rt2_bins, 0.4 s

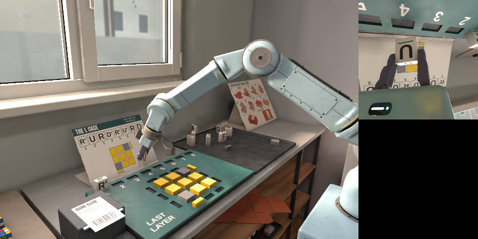R 687 307 91, 38 19 -90, -43 90 0, 39. Camera 40 817 445, 65 -71 -26, -73 -68 1

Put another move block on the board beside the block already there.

0 128 200 121 127 128 57 255
